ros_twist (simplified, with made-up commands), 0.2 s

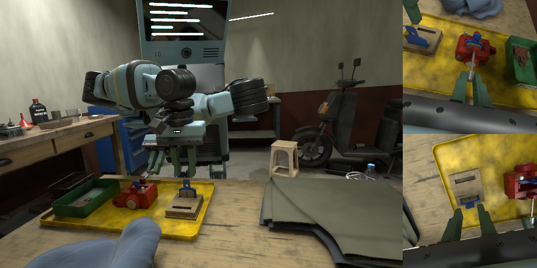R 543 63 897, -3 -1 -100, -12 -99 1, 28. L 448 -57 860, 76 -9 -64, -12 -99 0, 13. Base. Camera 1008 176 1097, -96 -13 -23, -12 99 -8

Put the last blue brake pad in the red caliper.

right_twist: {linear: {x: -0.002, y: -0.003, z: -0.053}, angular: {x: 0.02, y: 0.04, z: 0.00}}
right_gripper: {position: 0.028}
left_twist: {linear: {x: 0.000, y: 0.000, z: 0.000}, angular: {x: 0.00, y: 0.00, z: 0.00}}
left_gripper: {position: 0.000}
cmd_vel: {linear: {x: 0.000, y: 0.000}, angular: {z: 0.00}}
